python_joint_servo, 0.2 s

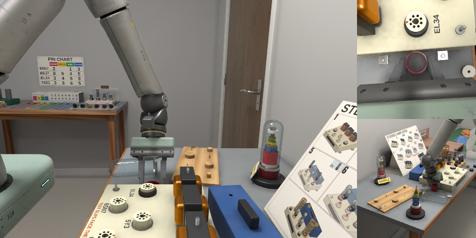R joints -21 32 7 122 -40 48 -30, 420 86 834, 0 -47 -88, -100 0 0, 41. Torso joints 482. Camera 458 -465 1125, 5 98 -21, 100 -4 2
arm.servo_j([-0.363, 0.555, 0.120, 2.127, -0.694, 0.837, -0.530])
arm.gripper.move(0.041)
torso.move(0.482)

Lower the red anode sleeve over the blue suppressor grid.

arm.servo_j([-0.360, 0.530, 0.131, 2.121, -0.676, 0.865, -0.550])
arm.gripper.move(0.037)
